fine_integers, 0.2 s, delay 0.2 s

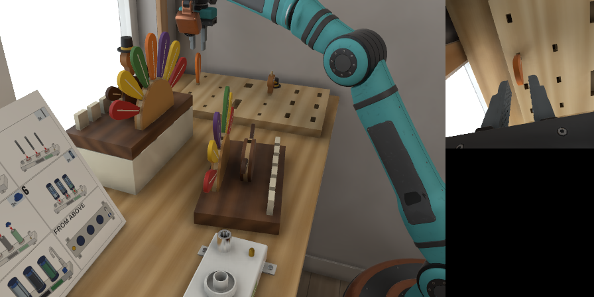R 886 -356 160, 0 0 -100, -100 -2 0, 24. Base. Camera 395 855 554, 27 -82 -51, -95 -33 3
88629,-35622,15998,-22458,21930,62,2426,0,0,0

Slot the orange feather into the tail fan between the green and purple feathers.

88754,-35740,15630,-22478,21922,1,2426,4,0,1
